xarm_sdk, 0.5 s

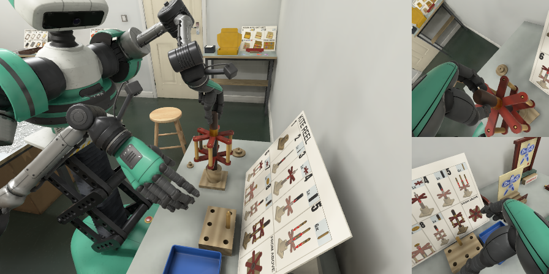R 526 -193 224, 42 51 -75, 77 -64 -1, 96, tips 15 -12 123, 21 106 124, 4 106 125, -13 107 122, -28 104 102. L 509 57 249, 0 0 -100, -10 -100 0, 22, tips 14 -28 124, 24 -66 125, 6 -64 125, -10 -43 56, -22 -42 50. Base. Camera 722 -513 549, -33 79 -52, 93 37 -3
right.set_servo_cartesian([525.6, -193.0, 223.9, -179.4, -41.0, 49.7])
right.set_gripper_position(850)
right.move_thumb(14.9, -12.0, 123.1)
right.move_index(21.1, 105.7, 124.2)
right.move_middle(3.9, 106.3, 125.3)
right.move_ring(-12.6, 106.7, 121.6)
right.move_little(-28.1, 104.4, 102.2)
left.set_servo_cartesian([508.8, 57.2, 248.6, 179.9, 0.2, -5.5])
left.set_gripper_position(195)
left.move_thumb(14.3, -27.9, 124.2)
left.move_index(23.8, -65.8, 125.1)
left.move_middle(5.7, -64.2, 124.9)
left.move_ring(-10.1, -43.1, 55.7)
left.move_little(-22.0, -42.2, 50.5)
base.move(0.0, 0.0, 0.0)

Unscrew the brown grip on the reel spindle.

right.set_servo_cartesian([525.6, -192.7, 224.4, -179.4, -41.0, 49.8])
left.set_servo_cartesian([509.0, 59.0, 248.3, 179.3, -0.1, -57.9])
left.set_gripper_position(262)
left.move_thumb(14.7, -24.2, 124.3)
left.move_index(23.9, -68.8, 125.1)
left.move_middle(5.8, -68.7, 124.9)
left.move_ring(-10.2, -43.3, 55.6)
left.move_little(-21.4, -41.7, 50.8)
base.move(0.0, 0.1, 0.0)
